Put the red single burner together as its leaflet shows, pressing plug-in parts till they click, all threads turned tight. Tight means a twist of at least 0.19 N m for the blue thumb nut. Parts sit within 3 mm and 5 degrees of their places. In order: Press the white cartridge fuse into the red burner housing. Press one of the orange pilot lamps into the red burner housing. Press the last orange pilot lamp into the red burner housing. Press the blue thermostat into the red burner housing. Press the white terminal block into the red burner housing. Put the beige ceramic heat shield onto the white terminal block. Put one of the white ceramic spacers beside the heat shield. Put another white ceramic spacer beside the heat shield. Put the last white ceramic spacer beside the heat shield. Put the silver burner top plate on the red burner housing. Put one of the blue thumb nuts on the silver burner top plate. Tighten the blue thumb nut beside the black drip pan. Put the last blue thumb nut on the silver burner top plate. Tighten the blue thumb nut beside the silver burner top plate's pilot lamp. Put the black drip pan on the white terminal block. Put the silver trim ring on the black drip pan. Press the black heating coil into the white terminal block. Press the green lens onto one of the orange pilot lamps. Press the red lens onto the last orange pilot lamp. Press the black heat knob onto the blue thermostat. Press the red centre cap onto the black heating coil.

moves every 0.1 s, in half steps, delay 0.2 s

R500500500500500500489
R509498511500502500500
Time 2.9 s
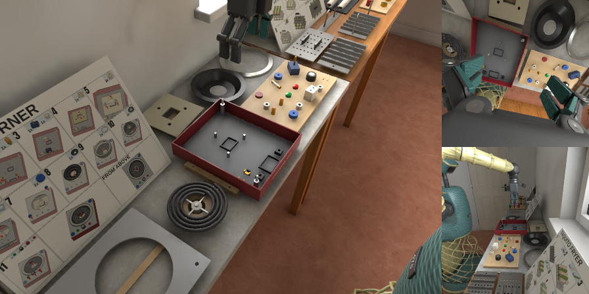C548 R518603417500600500555500584112e635518424

R524494532500506500473
R543500555500508500500
R557512574500512500476e558522529
R562526584500516500500e561530534
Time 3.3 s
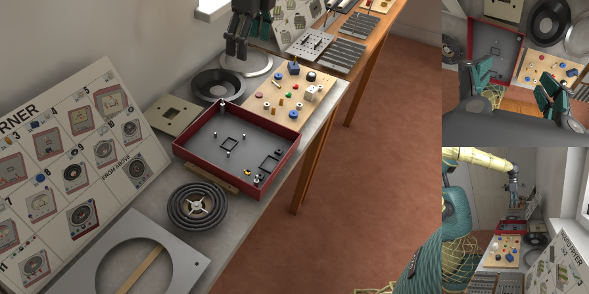C548 R521603422500600500557500582084e638519425

R563530585500518500476e560528529
R563532582502518499500e558528526
R562536581502518499477
R558550579502518499500
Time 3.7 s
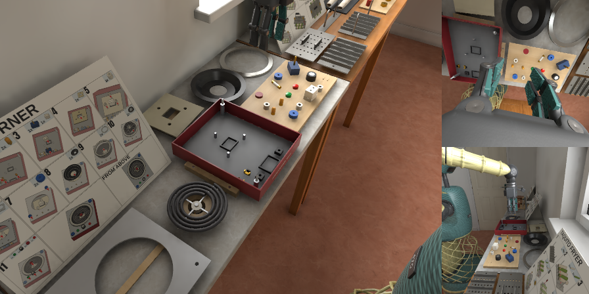C548 R535608440499600500566501575049e651524431

R552566571500518500483e537534525
R540582555502518499500e524536527
R529594541502518499500e507532525
R517600522502516499500e491526522
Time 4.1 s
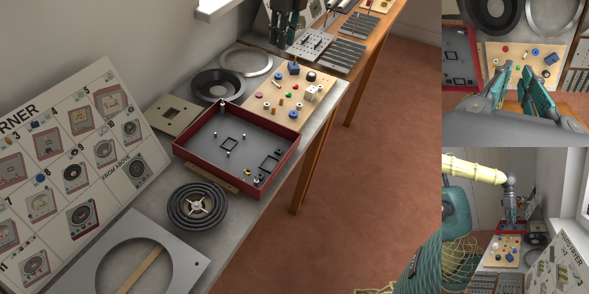C548 R548623457499600500577500564021e663533438

R507600510500514500500e480522520
R501582502500510500500e478516514
R500558500e483512511
R500532497e489508506
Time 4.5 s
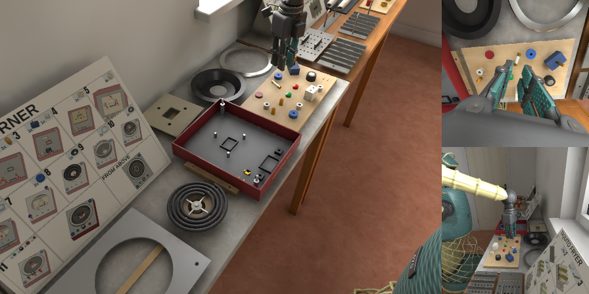C548 R550642461500600500582500557021e661537442

R500516497501502502500e495504504
R499508498e497504502
hold
R500500500
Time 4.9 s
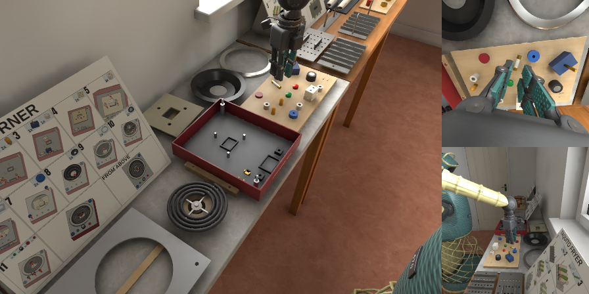C548 R550648460500600500583500555021e658539443

hold
hold
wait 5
R504512492
R509524485
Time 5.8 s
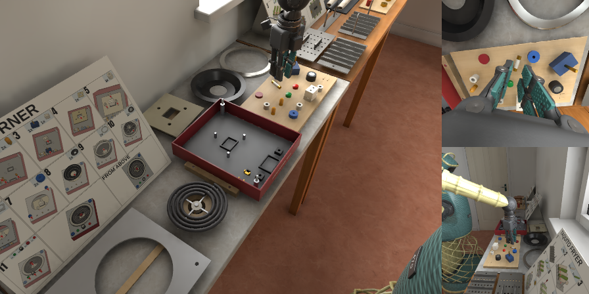C548 R550649460500600500583500555021e658539444

R510532487
R507532492e493510508
R502530496e492512509
R499526498e490510507
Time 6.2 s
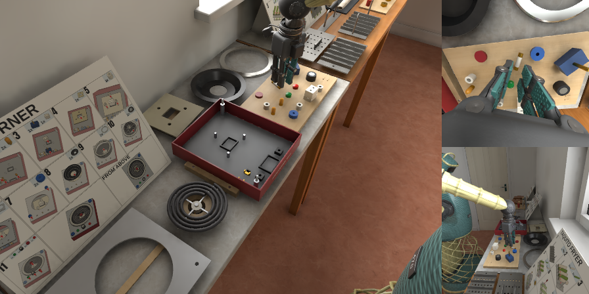C548 R552654458500600500583500555021e658540444

R499518498e492506503
R502510499e494504502
R502506499e498502501
Re497502502
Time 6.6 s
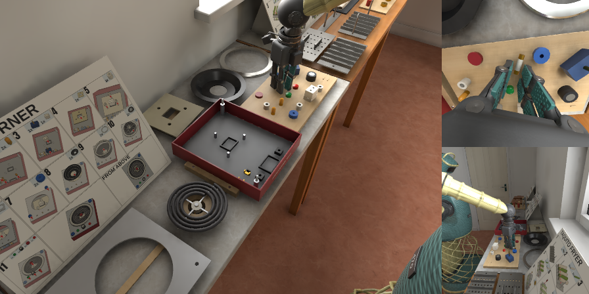C548 R552659458500600500583500555021e656542445

R499502498
R499500498502500499487
hold
hold
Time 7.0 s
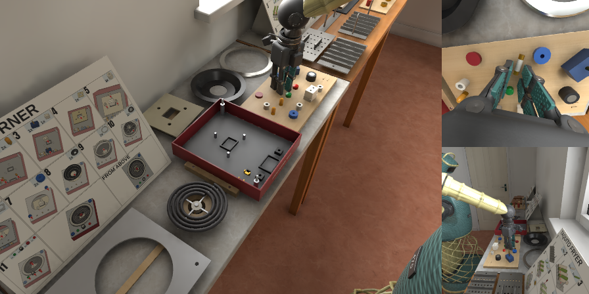C548 R552660458500600500583500555021e656542446

hold
hold
R499498498500500500497
hold
hold
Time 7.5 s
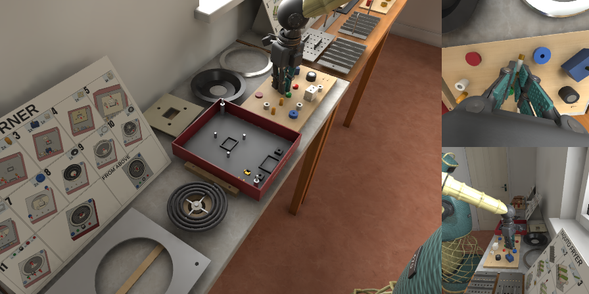C548 R552660458500600501583500555009e655542445

hold
R499472498500498500500
R498446494500494500500e521490491
R493438475500482500500e521490491
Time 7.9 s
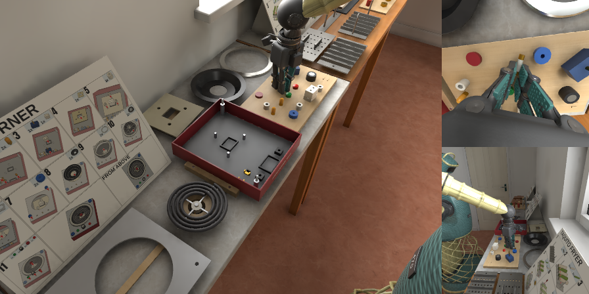C548 R552660458500600500583500555009e655541445

R487448457500470500500
R481464446499464498500
R478476441499462498500
R478486441500464500500e484498499
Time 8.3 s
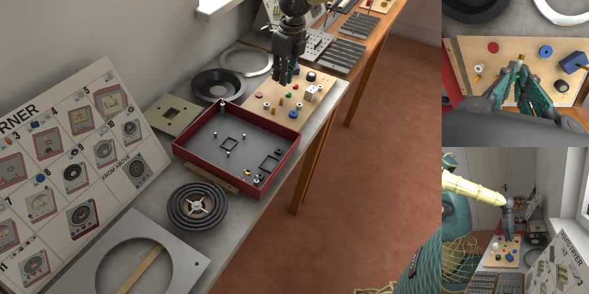C548 R550648452500600501573500568009e659539443

R480492445500464500500
R481496446498464501500
R481498446498464501500
R481500446500462500500e480502503
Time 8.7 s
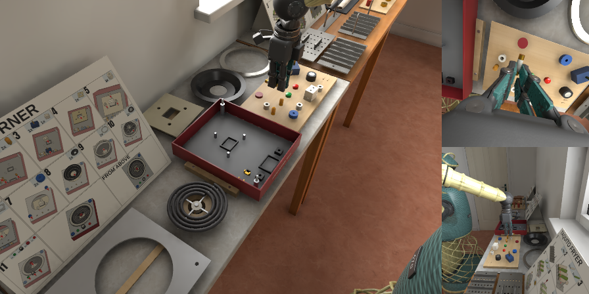C548 R545645440500600501552499585009e655537442

R483500448500462500500
R483500448498464501500
R482498451498464501500
R482498451500464500500e476504501
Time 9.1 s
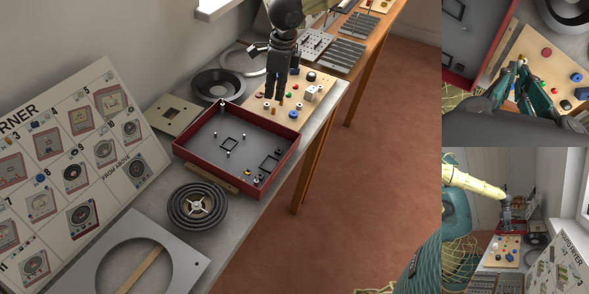C548 R542645429500600501527499596009e651537442

R482500451500464500500
R483500452497464500500
R482500451497462500500
R484500449500462500500
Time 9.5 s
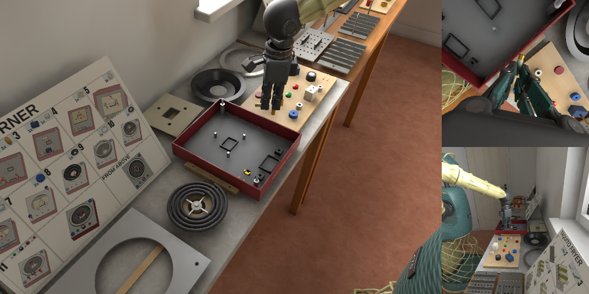C548 R538645418500600501500499600009e645537442

R484500449500464500500e472502499
R484498449498464501500e473504501
R482500451498464501500e469504499
R481500449500464500500e465502497
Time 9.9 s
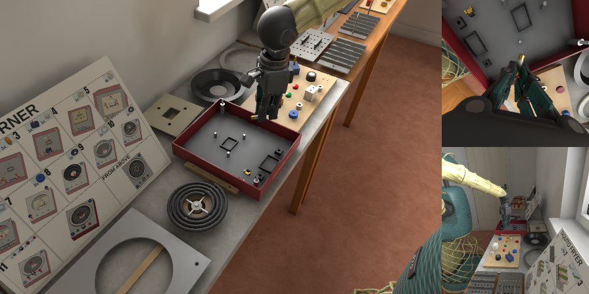C548 R534645407500600500472500596009e639537441

R481500446500464500500
R480500445498464501500
R480500445498464501500
R480500442500462500500e457502493
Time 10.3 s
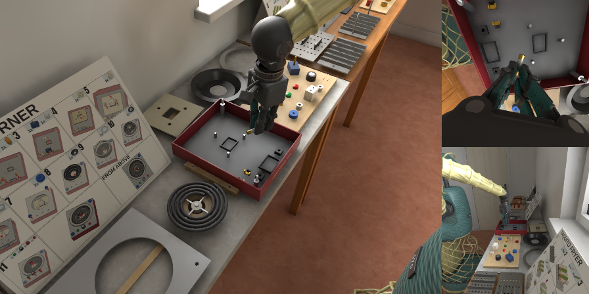C548 R530645396500600500448500585009e631537440

R478502439500462500500
R478504436498464501500
R478506436498468501500
R483508448500476500500e456504486
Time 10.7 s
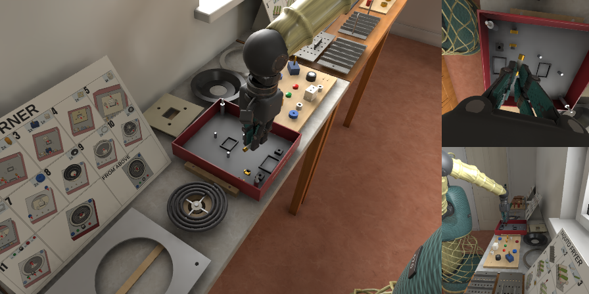C548 R526645383500600500426500567009e622536438

R486512463500486500500
R493512480
R495508491
R499504496
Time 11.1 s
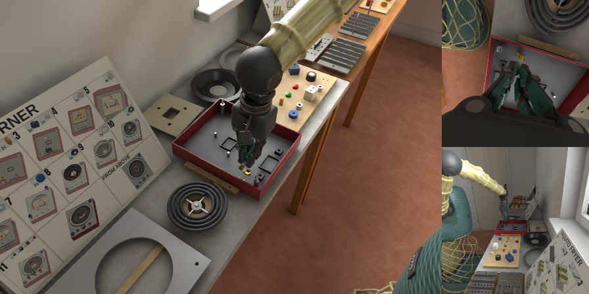C548 R522648373500600501417500555009e611536434

hold
hold
R500500500
hold
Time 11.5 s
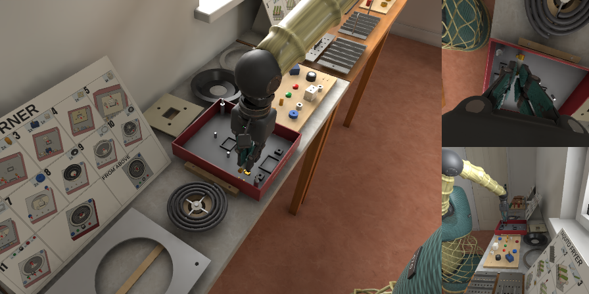C548 R522648373500600500417500555009e611537434

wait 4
R502510506
R506522511
R506528511
R503528508
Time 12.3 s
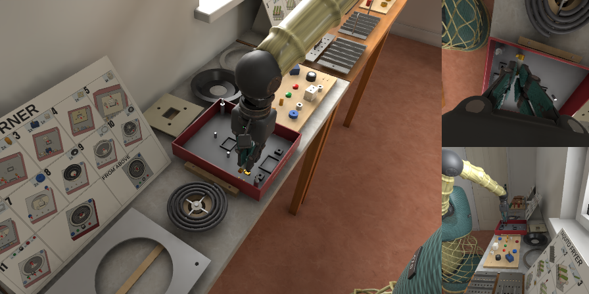C548 R522650374500600500417500555009e611537434

R500526503
R500524500e488514507
R500520500e490512507
R500514500e495508504
